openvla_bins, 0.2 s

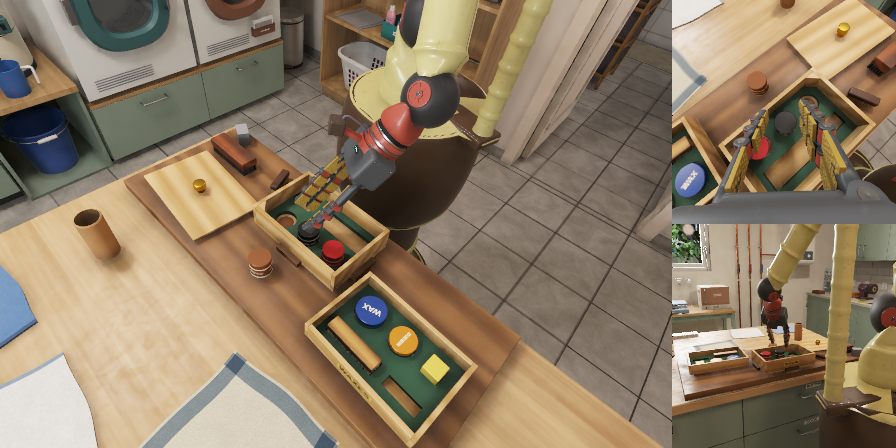R -43 -23 687, -64 56 53, -12 -75 65, 48. Camera 1505, 8 -65 -76

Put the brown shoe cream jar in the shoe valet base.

116 129 112 126 141 158 102
